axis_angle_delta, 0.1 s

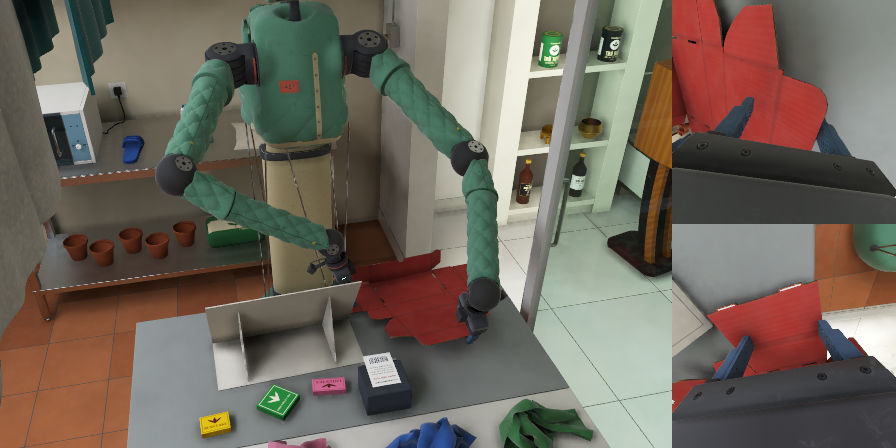R 639 50 800, 7 26 -96, -100 -4 -8, 90. L 908 335 842, -41 -1 -91, 91 4 -41, 80. Base. Camera 2220 -293 2138, -82 16 -55, 20 98 -2

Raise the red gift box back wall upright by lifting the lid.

right position: 0.4 -0.1 -1.6; rotation: -0.04 1.00 0.00 3.7; gripper: 9.0
left position: -1.5 -0.2 3.5; rotation: -0.35 0.92 -0.17 0.8; gripper: 8.0
base: 0.0 0.0 -0.1
